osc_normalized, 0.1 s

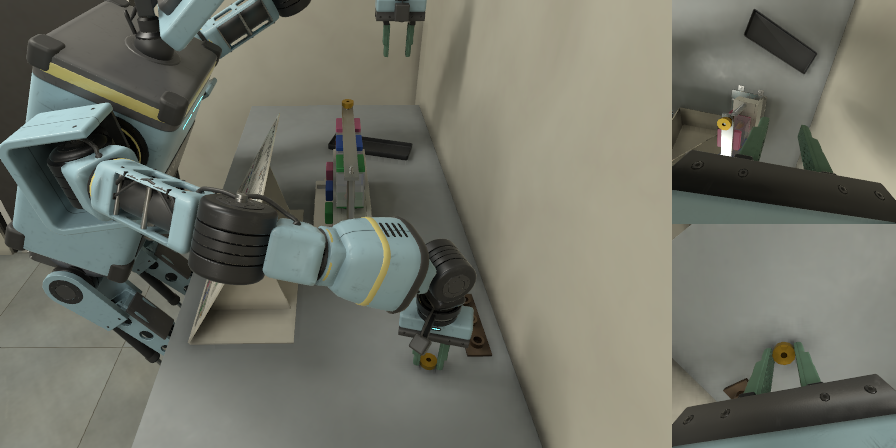R 618 -400 16, 1 0 -100, -97 25 -1, 28. L 608 251 342, 0 0 -100, 100 0 0, 41. Base. Camera 459 -901 690, 0 80 -60, 100 0 0

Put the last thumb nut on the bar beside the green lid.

[0.000, 0.005, 0.050, 0.000, 0.000, 0.000, 0.65, -0.039, -0.018, 0.019, 0.000, 0.000, 0.000, 0.25, 0.000, 0.000, 0.000]
